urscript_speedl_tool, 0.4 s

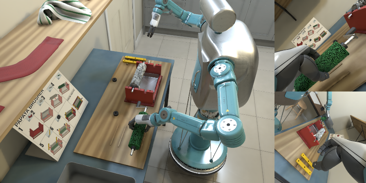R 73 844 1389, -30 95 8, -27 0 -96, 35, tips 15 22 125, 21 72 125, 4 72 125. L -12 985 703, -20 98 6, 94 21 -26, 49, tips 15 -14 124, 21 -78 125, 4 -79 126. Base. Camera 1086, -2 71 70, 100 2 0

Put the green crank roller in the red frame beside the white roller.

speedl(in_tool([0.000, 0.000, 0.000, 0.00, 0.00, 0.00]), a=5) # right
rq_move(162) # right
set_thumb([0.000, 0.000, 0.000]) # right
set_index([0.000, 0.000, 0.000]) # right
set_middle([0.000, 0.000, 0.000]) # right
speedl(in_tool([0.064, -0.066, -0.207, -0.01, 0.00, 0.00]), a=5) # left
rq_move(163) # left
set_thumb([0.000, 0.000, 0.000]) # left
set_index([0.000, 0.000, 0.000]) # left
set_middle([0.000, 0.000, 0.000]) # left
set_base([0.000, 0.000, 0.000])
